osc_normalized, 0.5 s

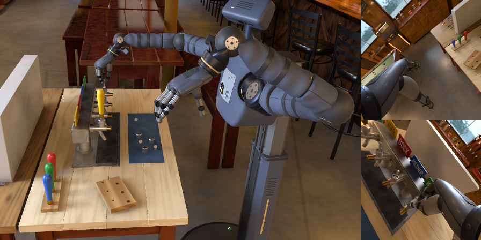R 576 -543 223, -1 0 -100, 92 40 -1, 0, tips 15 38 124, 16 56 125, 7 45 66, -10 42 58, -21 41 53. L 403 440 528, 0 0 -100, -100 0 0, 96, tips 15 12 123, 21 -106 124, 4 -106 125, -13 -107 122, -28 -104 102. Base. Camera 609 1285 969, -21 -86 -47, -98 20 6

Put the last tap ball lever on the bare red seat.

[-0.014, -0.005, -0.075, 0.000, 0.000, 0.000, 1.00, 0.000, 0.000, 0.000, 0.000, 0.000, 0.000, 0.000, 0.000, 0.000, 0.000, 0.000, 0.000, 0.000, 0.000, 0.000, 0.000, 0.000, 0.000, 0.000, 0.000, 0.000, -1.00, 0.000, 0.000, 0.000, 0.000, 0.000, 0.000, 0.000, 0.000, 0.000, 0.000, 0.000, 0.000, 0.000, 0.000, 0.000, 0.000, 0.000, 0.000]
